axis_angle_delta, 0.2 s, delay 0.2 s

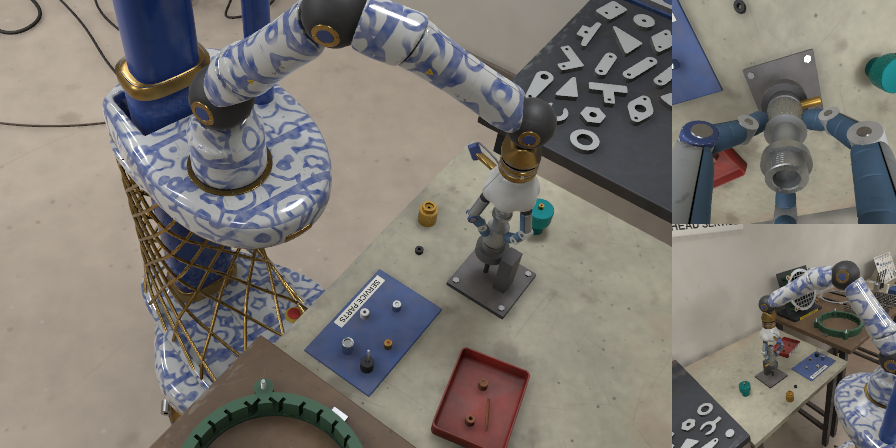R 489 274 149, -1 1 -100, 51 86 0, 30, tips 0 -24 146, 23 13 146, -15 12 145. Base. Camera 983 -475 1213, -49 39 -78, 60 80 2

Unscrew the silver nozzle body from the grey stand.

position: -0.5 0.3 0.2; rotation: 0.00 -0.01 1.00 51.7; gripper: 1.6; thumb: 0.0 2.5 -1.3; index: -2.9 -2.7 -2.1; middle: 2.6 -1.2 -1.7
base: 0.0 0.0 0.0
